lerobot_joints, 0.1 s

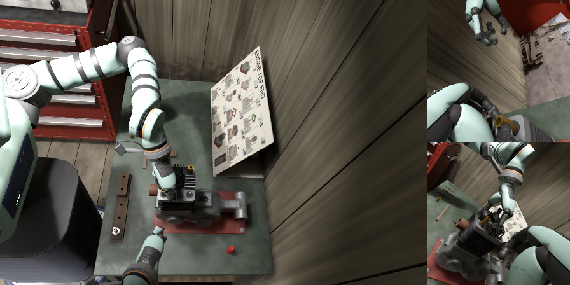R joints 70 80 -28 112 138 -78 5, 475 -185 1081, 7 20 -98, 36 91 21, 14, tips 14 20 91, 14 58 92, 6 36 62. L joints 104 49 -64 106 107 -74 48, 490 -32 1043, 2 -5 -100, -54 84 -5, 4, tips 18 -27 91, 15 -49 93, 6 -38 53. Torso joints 179. Base. Camera 512 -331 1797, 12 51 -85, 99 -2 13
{"right_j1.pos": 70.2, "right_j2.pos": 80.3, "right_j3.pos": -27.8, "right_j4.pos": 111.9, "right_j5.pos": 138.3, "right_j6.pos": -78.4, "right_j7.pos": 5.0, "right_grip.pos": 18, "right_thumb_x.pos": 14.0, "right_thumb_y.pos": 20.4, "right_thumb_z.pos": 90.8, "right_index_x.pos": 14.5, "right_index_y.pos": 58.2, "right_index_z.pos": 91.8, "right_middle_x.pos": 5.6, "right_middle_y.pos": 36.3, "right_middle_z.pos": 62.0, "left_j1.pos": 104.0, "left_j2.pos": 48.9, "left_j3.pos": -63.6, "left_j4.pos": 106.4, "left_j5.pos": 106.6, "left_j6.pos": -73.9, "left_j7.pos": 47.9, "left_grip.pos": 4, "left_thumb_x.pos": 18.5, "left_thumb_y.pos": -27.4, "left_thumb_z.pos": 91.1, "left_index_x.pos": 15.0, "left_index_y.pos": -49.2, "left_index_z.pos": 92.9, "left_middle_x.pos": 5.7, "left_middle_y.pos": -37.8, "left_middle_z.pos": 52.7, "t1.pos": 178.8, "forward.pos": 0.0, "left.pos": 0.0, "turn_left.pos": 0.0}

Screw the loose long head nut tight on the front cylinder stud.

{"right_j1.pos": 70.2, "right_j2.pos": 80.3, "right_j3.pos": -27.8, "right_j4.pos": 112.0, "right_j5.pos": 138.3, "right_j6.pos": -78.4, "right_j7.pos": 5.0, "right_grip.pos": 17, "right_thumb_x.pos": 14.3, "right_thumb_y.pos": 19.9, "right_thumb_z.pos": 90.7, "right_index_x.pos": 14.5, "right_index_y.pos": 58.2, "right_index_z.pos": 91.7, "right_middle_x.pos": 5.6, "right_middle_y.pos": 36.2, "right_middle_z.pos": 62.0, "left_j1.pos": 103.9, "left_j2.pos": 49.0, "left_j3.pos": -63.5, "left_j4.pos": 106.4, "left_j5.pos": 106.8, "left_j6.pos": -73.8, "left_j7.pos": 47.6, "left_grip.pos": 8, "left_thumb_x.pos": 18.5, "left_thumb_y.pos": -25.8, "left_thumb_z.pos": 91.1, "left_index_x.pos": 15.0, "left_index_y.pos": -52.2, "left_index_z.pos": 92.9, "left_middle_x.pos": 5.7, "left_middle_y.pos": -37.3, "left_middle_z.pos": 53.4, "t1.pos": 178.8, "forward.pos": 0.1, "left.pos": 0.0, "turn_left.pos": 0.0}
